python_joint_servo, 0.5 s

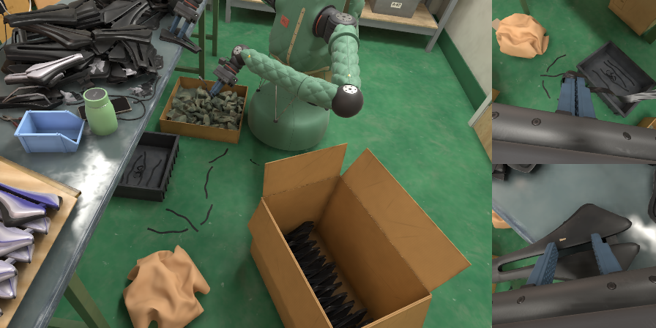R joints 129 47 -119 126 -108 63 -101, 720 -151 766, 62 7 -78, 11 -99 0, 48. L joints 89 48 -94 130 37 -84 81, 723 140 619, 74 4 -67, -4 -99 -10, 2. Torso joints 256. Camera 1424 1137 1506, -47 -49 -73, -78 61 9
right.servo_j([2.244, 0.817, -2.077, 2.207, -1.890, 1.100, -1.766])
right.gripper.move(0.048)
left.servo_j([1.546, 0.837, -1.644, 2.267, 0.653, -1.466, 1.421])
left.gripper.move(0.002)
torso.move(0.256)

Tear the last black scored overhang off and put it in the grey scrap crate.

right.servo_j([2.228, 0.807, -2.090, 2.201, -1.885, 1.111, -1.749])
right.gripper.move(0.050)
left.servo_j([1.547, 0.835, -1.643, 2.264, 0.653, -1.466, 1.419])
left.gripper.move(0.000)
torso.move(0.255)
